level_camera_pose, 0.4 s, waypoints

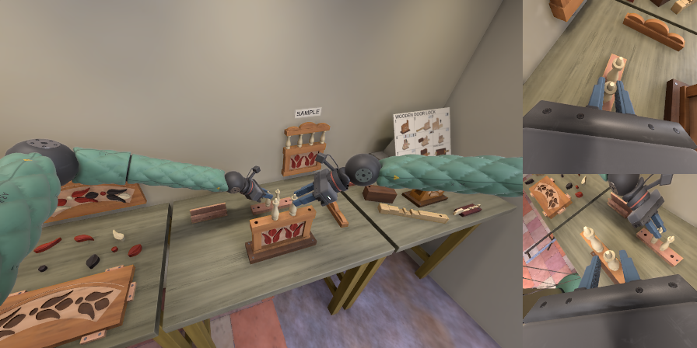R 119 429 455, -74 65 16, 22 1 98, 35. L 33 596 655, 69 63 36, 45 1 -89, 19. Camera 686, 0 59 81, 100 0 0
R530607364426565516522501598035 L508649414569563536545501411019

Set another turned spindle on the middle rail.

R535606371426565519526501597038 L508648414569563536545501411000
